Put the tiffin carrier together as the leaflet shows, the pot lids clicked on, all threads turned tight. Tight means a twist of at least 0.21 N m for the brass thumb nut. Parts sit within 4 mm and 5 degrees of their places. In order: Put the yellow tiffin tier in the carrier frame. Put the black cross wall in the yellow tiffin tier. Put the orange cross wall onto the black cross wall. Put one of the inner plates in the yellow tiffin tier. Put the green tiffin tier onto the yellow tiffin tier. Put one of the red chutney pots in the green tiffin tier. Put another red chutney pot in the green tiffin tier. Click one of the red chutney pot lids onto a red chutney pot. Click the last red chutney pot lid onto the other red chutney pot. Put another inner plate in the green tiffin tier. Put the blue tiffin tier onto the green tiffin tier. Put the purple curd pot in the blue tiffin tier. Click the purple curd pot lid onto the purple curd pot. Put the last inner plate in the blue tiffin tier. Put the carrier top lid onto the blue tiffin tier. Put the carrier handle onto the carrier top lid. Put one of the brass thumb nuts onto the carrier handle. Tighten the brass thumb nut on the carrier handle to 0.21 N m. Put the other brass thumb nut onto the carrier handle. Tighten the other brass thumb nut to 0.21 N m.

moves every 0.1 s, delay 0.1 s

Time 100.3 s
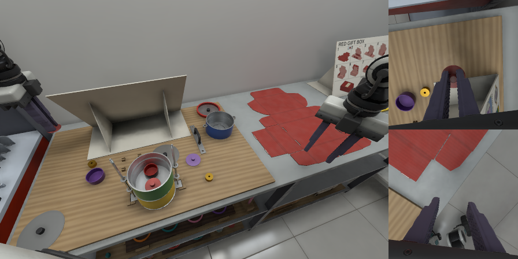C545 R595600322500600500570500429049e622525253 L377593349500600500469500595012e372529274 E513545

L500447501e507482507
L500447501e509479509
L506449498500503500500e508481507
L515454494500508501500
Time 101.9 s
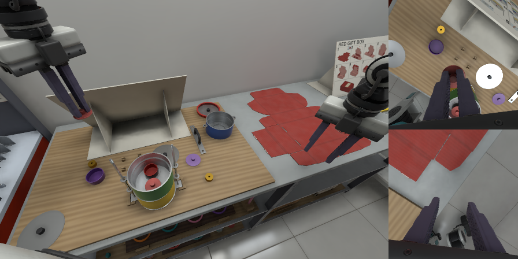C545 R595600322500600500570500429049e622525253 L432564328499600500552501585012e378517280 E513545

L549513481499524499500
L548519482499522499500
L544526483499521498500
L538534485499520498500
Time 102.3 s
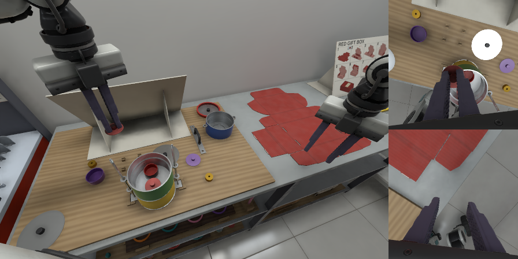C545 R595600322500600500570500429049e622525253 L453570320498600500579501562012e386513289 E513545

L529542489500518499500e516506517
L520548493500516499500e512510514
L512544496500512499500
L505535498500508499500
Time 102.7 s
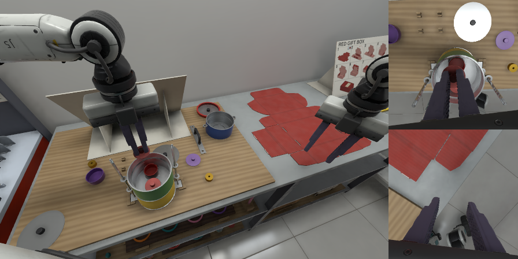C545 R595600322500600500570500429049e622525253 L466587314499600499593501538012e394516296 E513545

L501522499
L500509500
hold
L500500500500500500500
